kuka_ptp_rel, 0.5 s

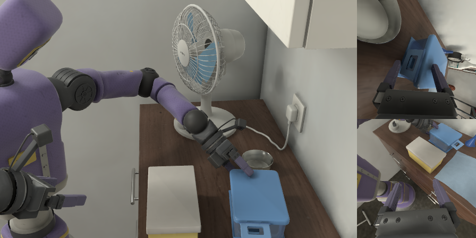R joints 67 46 -29 109 -64 87 -32, 334 -70 233, -4 82 -57, 100 6 1, 68. L joints 7 77 -12 105 -138 37 106, 435 369 57, 80 9 -59, 58 -37 73, 66. Torso joints 322. Camera 832 -341 691, -56 65 -51, 76 65 -1

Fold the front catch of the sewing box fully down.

R: PTP_REL {A1 -0.15, A2 0.36, A3 0.27, A4 0.65, A5 0.23, A6 -0.14, A7 0.28}
L: PTP_REL {A1 27.57, A2 -5.78, A3 -8.08, A4 1.80, A5 6.32, A6 28.58, A7 -21.26}
L: GRIP(65.6)
